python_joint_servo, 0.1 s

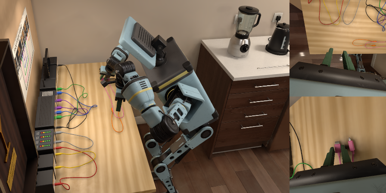R joints 112 82 -95 136 47 -91 146, 417 -433 21, 34 -42 -84, -94 -10 -33, 21. L joints 147 58 -71 113 115 -115 50, 409 288 320, 13 -3 -99, -22 -98 0, 31. Torso joints 333. Base. Camera 566 1364 1184, -20 -78 -59, -97 22 5
right.servo_j([1.962, 1.431, -1.662, 2.379, 0.818, -1.589, 2.553])
right.gripper.move(0.021)
left.servo_j([2.572, 1.015, -1.240, 1.973, 2.005, -2.003, 0.873])
left.gripper.move(0.031)
torso.move(0.333)
base.move(0.000, 0.000, 0.000)

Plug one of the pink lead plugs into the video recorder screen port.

right.servo_j([2.029, 1.350, -1.693, 2.275, 0.974, -1.665, 2.460])
right.gripper.move(0.018)
left.servo_j([2.574, 1.012, -1.240, 1.970, 2.005, -2.005, 0.874])
